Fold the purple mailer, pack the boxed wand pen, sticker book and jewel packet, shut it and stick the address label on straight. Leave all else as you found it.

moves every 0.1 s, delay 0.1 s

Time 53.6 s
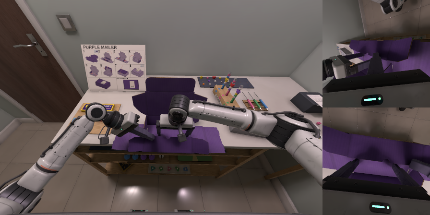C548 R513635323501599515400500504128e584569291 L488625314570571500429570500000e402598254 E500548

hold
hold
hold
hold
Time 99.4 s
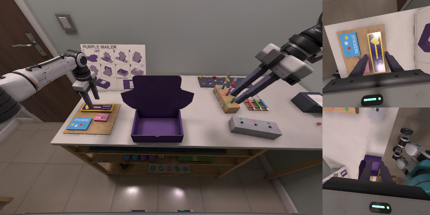C548 R565574327457590500500500400029e626538263 L400625366486599500503500600067e401547292 E500548

L499525499
L500515500
L500507500
L500502500
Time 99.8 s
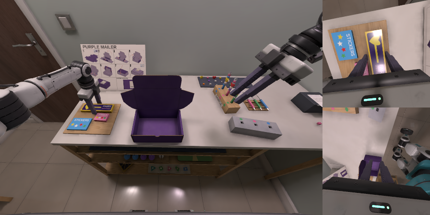C548 R565574327457590500500500400029e626538263 L400633365486599500503500600067e403551292 E500548

hold
L500500500500499500479
hold
hold
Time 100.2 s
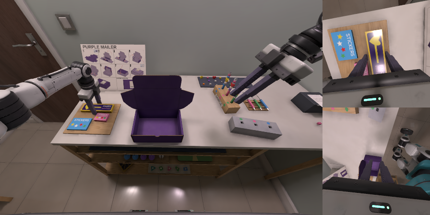C548 R565574327457590500500500400029e626538263 L400633365486599500502500600067e403551292 E500548

hold
hold
hold
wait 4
L500478500
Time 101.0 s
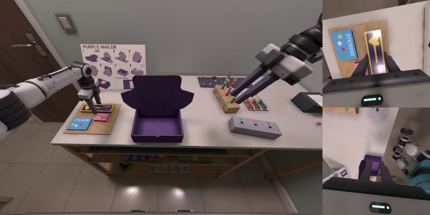C548 R565574327457590500500500400029e626538263 L400633365486599500502500600056e403551292 E500548

L502458498
L511454490
L521465479
L528477471e478488487
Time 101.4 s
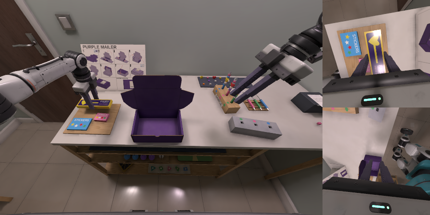C548 R565574327457590500500500400029e626538263 L403618362486599501502499600056e394544288 E500548

L533488466499499500500e482492488
L536493463
L537494463
L536493463499499499500
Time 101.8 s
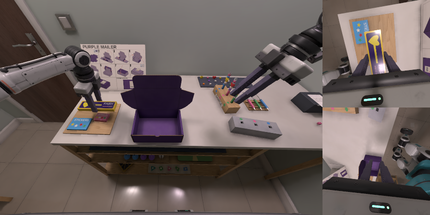C548 R565574327457590500500500400029e626538263 L417612348485599501502499600056e387541283 E500548

L537494464
L539495466
L543496470498499500500
L547498477e517499514
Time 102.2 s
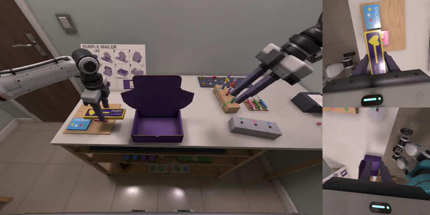C548 R565574327457590500500500400029e626538264 L434609333485599501501499600056e388542284 E500548

L549500484
L550501491
L551502496
L551503499
